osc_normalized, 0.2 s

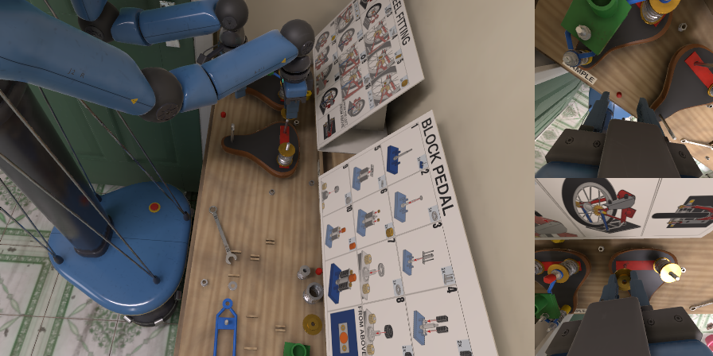R 549 116 147, 10 2 -99, 17 -99 0, 24. L 398 202 124, 7 -1 -100, 50 -87 4, 51. Base. Camera 432 -544 865, 7 52 -85, 99 3 11

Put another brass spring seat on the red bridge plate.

[0.002, -0.001, -0.029, 0.000, 0.000, 0.000, 0.70, 0.000, 0.000, 0.000, 0.000, 0.000, 0.000, -0.08, 0.000, 0.000, 0.000]
